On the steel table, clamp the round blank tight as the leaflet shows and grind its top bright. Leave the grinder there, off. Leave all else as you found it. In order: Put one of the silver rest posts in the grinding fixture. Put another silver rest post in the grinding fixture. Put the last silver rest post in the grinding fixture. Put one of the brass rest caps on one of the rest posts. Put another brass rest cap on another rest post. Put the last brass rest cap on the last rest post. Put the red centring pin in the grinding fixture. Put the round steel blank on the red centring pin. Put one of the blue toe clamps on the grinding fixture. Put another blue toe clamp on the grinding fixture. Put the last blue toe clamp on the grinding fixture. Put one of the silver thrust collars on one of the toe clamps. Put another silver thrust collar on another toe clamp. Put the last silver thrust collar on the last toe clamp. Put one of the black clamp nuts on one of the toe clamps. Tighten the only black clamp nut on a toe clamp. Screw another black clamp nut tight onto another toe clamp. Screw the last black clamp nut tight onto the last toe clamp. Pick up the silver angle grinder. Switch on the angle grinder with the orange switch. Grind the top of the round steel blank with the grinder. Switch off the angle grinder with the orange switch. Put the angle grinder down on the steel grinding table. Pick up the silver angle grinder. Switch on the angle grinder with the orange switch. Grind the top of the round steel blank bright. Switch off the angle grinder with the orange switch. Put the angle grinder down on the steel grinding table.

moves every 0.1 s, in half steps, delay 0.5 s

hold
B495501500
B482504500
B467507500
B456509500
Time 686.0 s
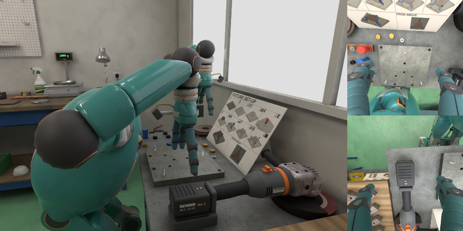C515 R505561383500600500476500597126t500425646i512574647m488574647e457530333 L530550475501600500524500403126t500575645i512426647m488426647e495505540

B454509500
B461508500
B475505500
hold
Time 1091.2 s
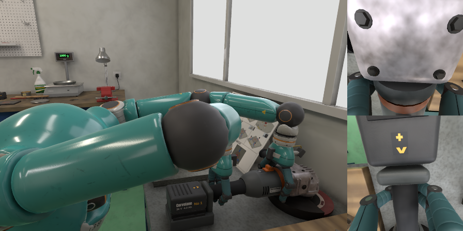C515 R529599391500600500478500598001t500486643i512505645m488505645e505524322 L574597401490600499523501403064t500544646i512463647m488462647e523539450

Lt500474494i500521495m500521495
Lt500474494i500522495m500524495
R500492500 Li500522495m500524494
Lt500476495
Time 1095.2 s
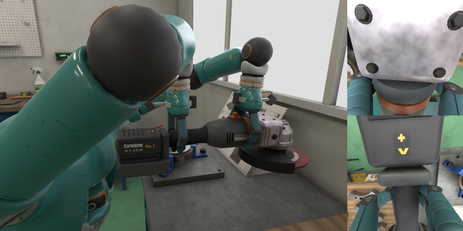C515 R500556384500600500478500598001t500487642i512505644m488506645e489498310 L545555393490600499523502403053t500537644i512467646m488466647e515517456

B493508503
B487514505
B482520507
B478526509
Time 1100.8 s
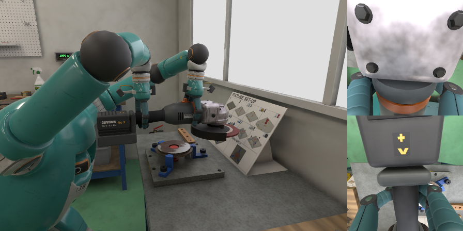C515 R470556433500600500468500595001t500487642i512505644m488506645e466498359 L514555447490599498533502406053t500537644i512467646m488466647e478517507

hold
hold
hold
hold
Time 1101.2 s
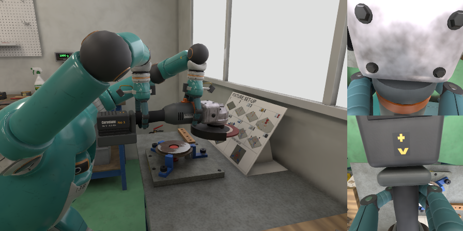C515 R470556433500600500468500595001t500487642i512505644m488506645e466498359 L514555447490599498533502406053t500537644i512467646m488466647e478517507

hold
hold
Rt500517493m500481491
hold
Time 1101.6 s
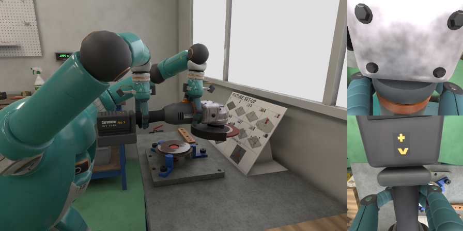C515 R470556433500600500468500595001t500487642i512505644m488506645e466498359 L514555447490599498533502406053t500537644i512467646m488466647e478517507

hold
hold
hold
R497490489500494500500 L494484497499496499500
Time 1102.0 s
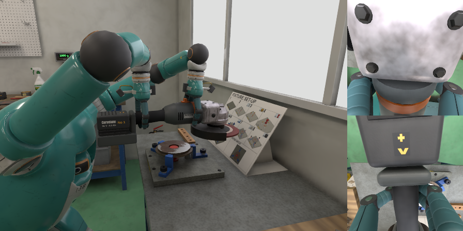C515 R470556433500600500468500595001t500487642i512505644m488506645e466498359 L514555447490599498533502406053t500537644i512467646m488466647e478517507

R498488474500488500500 L493486493497490500500
R501486455497478500500 L489486488497478500500
R506486439496470501500 L488486484496470501500
R515486431494466503500 L488486484493466501500
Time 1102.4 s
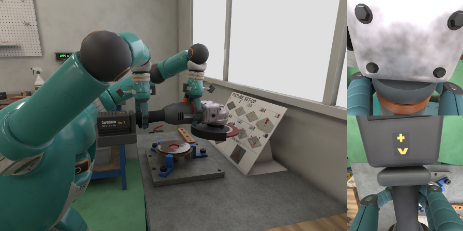C515 R470556433500600499468500595001t500487643i512505645m488505645e466498359 L514555447490599498533502406053t500537644i512467646m488466647e478517507

R520484431494462503500 L491486484493464501500
R526482437494462503500 L490486487494464500500
R528482440493464501500 L492486488494464500500
R535482444493464501500 L495484491493464501500
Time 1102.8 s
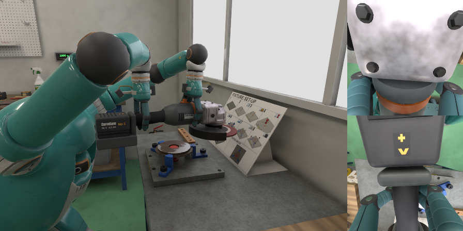C515 R471555426500600497457502590001t500487643i512506645m488506645e466499354 L512555445490599495544500410053t500537644i512467646m488466647e478517507

R540480449493462501500 L496484493493464501500
R542480454493462501500 L499486496494464500500
R546480459494464503500 L499486499494466500500
R549478465491464503500 L500484500493466501500
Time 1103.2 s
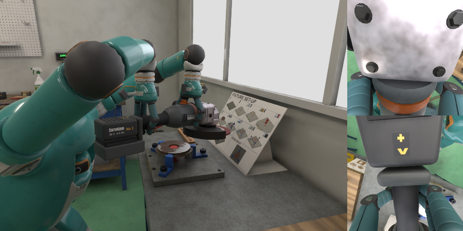C515 R478554410500600493431506572001t500487643i512506645m488506645e466505341 L511555441492599487570497429053t500537644i512467646m488466647e477516510

R552478470493464501500e499496501 L500484503493464501500
R556478477493464501500e496488507 L501486507494464500500
R558478483493464501500e502494514 L501486510494466500500
R558478489493464501500e505492523 L503486511494466500500
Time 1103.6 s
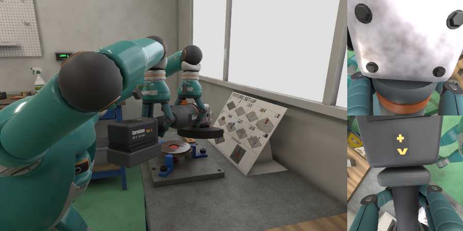C515 R487552401502599489415507552001t500487643i512506645m488506646e466508337 L511555439495598481586495449053t500537644i512467646m488466647e476516511

R561476495493464501500e503486530 L502486514494464500500
R562474502494464500500e508488534 L502486517494464500500e481492524
R562476507493464498500e513496540 L501486521494466500500e480490525
R560478514492464500500e517502547 L502486523494466500500e478492526
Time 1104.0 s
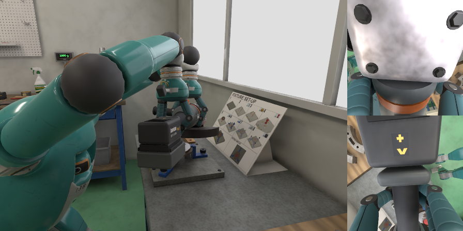C515 R499550396504599485404508525001t500487643i512506645m488506646e467508338 L512555438500597476597494476053t500537644i512467646m488466647e475515514

R560478520493464501500e518502554 L501488524494466500500e480496525
R559478527494464500500e514502558 L501490527494466500500e481496526
R554482528494468500500e513502560 L498492527496468498500e480498525
R540494522494476500500e510506546 L495502524497476500500e482502522
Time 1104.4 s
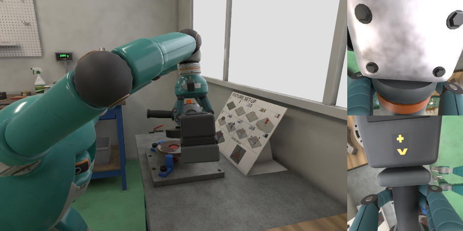C515 R515547397508598482401507493001t500487643i512506645m488506646e470507346 L513555440507596471600495509053t500537644i512467646m488466647e471514519

R526504516496484498500e508508526 L494512520497484500500e487506518
R514508506499492499500e505508509 L494512514e493506513
R506502497e502504496 L494506508501500499500e494504506
R499496496e497500494 L493498507e497500503
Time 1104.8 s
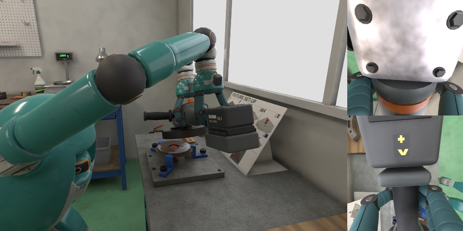C515 R528546403512597480406505466001t500488643i512506645m488506645e474509359 L515555444515594470594497535053t500537644i512467646m488466647e468513524

Re496496498 L493492504e497498500
Le497498503
hold
hold
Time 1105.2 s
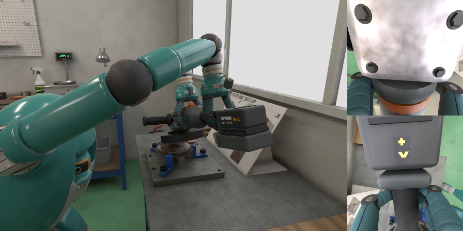C515 R532550406514597480410504458000t500488642i512504644m488504645e476511363 L515560445517594470590497543053t500537644i512467646m488466647e467514527

hold
hold
hold
R499488499 L493492507500502500500
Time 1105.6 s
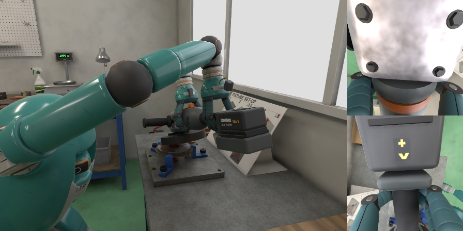C515 R532551406514597479409504458000t500488642i512504644m488504645e476512363 L515560445517594470590497543053t500537644i512467646m488466647e467515527

R499494499500500497500 L493500507499502499500
R499504499499500496500 L493510507
R499508499499502496500 L493516504499502496500
R497500497494502494500 L494516503494502494500
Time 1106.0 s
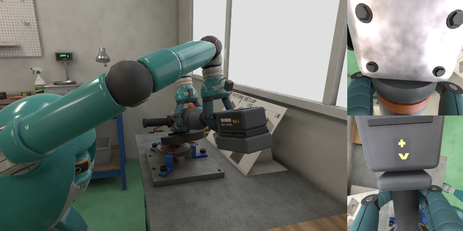C515 R532551406514597479409504458000t500488642i512504644m488504645e476511363 L515561445517594470590497543053t500537644i512467646m488466647e467515527

R499488499492502491500 L496512501492502494500
R506480503495502491500 L507510504494502494500
R515478505t500516492m500485493 L518508508
R523478503 L525508506
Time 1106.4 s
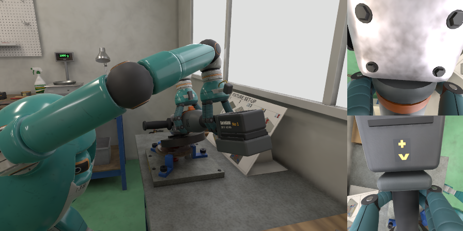C515 R532554406515596478410504457000t500489642i512504644m488504645e476512362 L515564446518594469590497543053t500537644i512467646m488466647e467516528

R521480502 L524508505e506504494
R517478500 L520506503e507506493
R516476499 L518506502e507506493
R516476499 L518506502e509506492
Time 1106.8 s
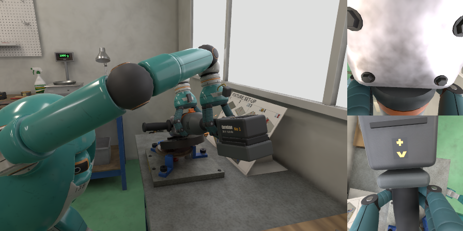C515 R533555405518595474410506457000t500488643i512504644m488503644e477513362 L515565445521591465590496544052t500535644i512467646m488466647e466518530

R514478498 L517506500e507504493
R513480496 L516508499e507504493
R513480496 L516508499e507506493
R510480496 L513508499e507506493
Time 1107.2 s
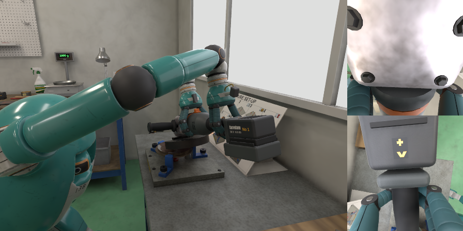C515 R538556405518595474410505457000t500488643i512504644m488503644e477514366 L520565445521591465590496544051t500535644i512467645m488466647e468518528

R509480495 L513506499e507506493
R510480493 L514506498e509506492
R510482493 L513508496e509508492
R507482493 L511508497e507506493
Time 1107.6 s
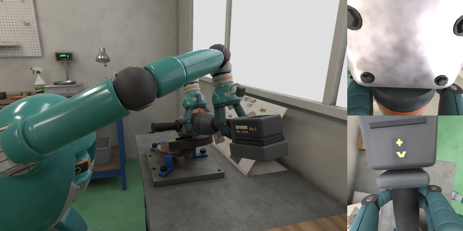C515 R542555404518595474410506457000t500488643i512504644m488503644e478515368 L524565443521591465590496544051t500535644i512467645m488466647e470518526

R507482493 L510508496e506506494
R506480492 L510508496e509508492
R506482492 L509508495e509506489
R506482492 L509508495e507504490
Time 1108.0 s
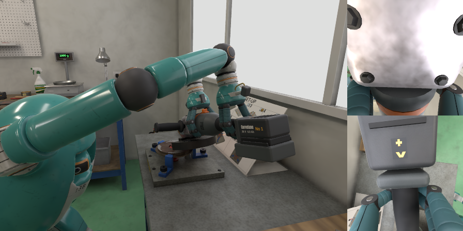C515 R545555402519595474410506457000t500488643i512504644m488503644e478515370 L527565442521591465590496544051t500534644i512467645m488466647e472519523

R505482490 L509508495e507504490
R505482490 L509508495e509506489
R505482490 L509508495e507506490
R503480489 L507508493e507506490
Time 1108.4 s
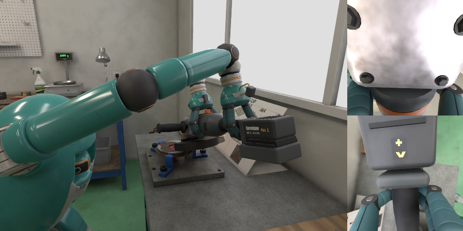C515 R548555400519595474410506457000t500488643i512504644m488503644e478516371 L530565439521591465590496544050t500534644i512467645m488466647e474519520

R503480489 L507506493e506504492
R502480487 L506506492e506504492
R500482489 L503508492e507506490
R499482487 L503508492e507506490
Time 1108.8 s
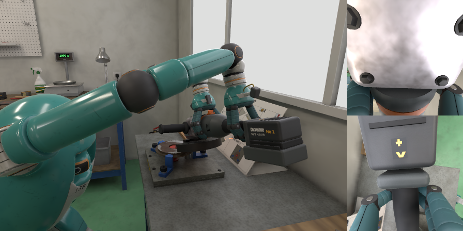C515 R550555397519595474410506457000t500488643i512504644m488503644e479517371 L532565436521591465590496544050t500534644i512467645m488466647e475519517

R499482487 L503508492e507506490
R500482486 L505508490e506504489
R499484484 L505508490e506504489
R498482486 L502508490e506504489
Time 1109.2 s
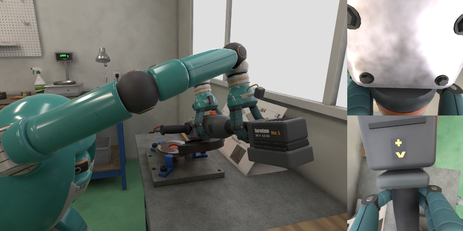C515 R551555394519595474410506457000t500488643i512504644m488503644e479517370 L533565434522591465590496544050t500534644i512467645m488466647e476519515

R496480484 L499506487t500479496i500520497m500523494e506504489
R495482483 L496508487e506504489
R493482481 L498506486e506504489
R492482480 L498508486e506504489
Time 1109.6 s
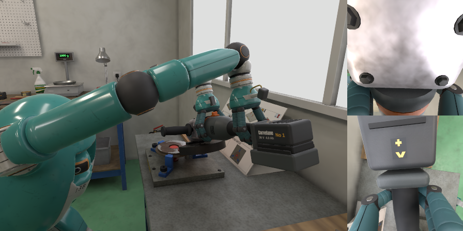C515 R552555391519595474410506457000t500488643i512504644m488503644e479517367 L534565430522591465590496544050t500534644i512467645m488466647e478519511

R491482481 L495508486e505502490
R485482487 L487508493e501502499
R477482497 L482508501e500502506
R478480512 L483506517e494502522
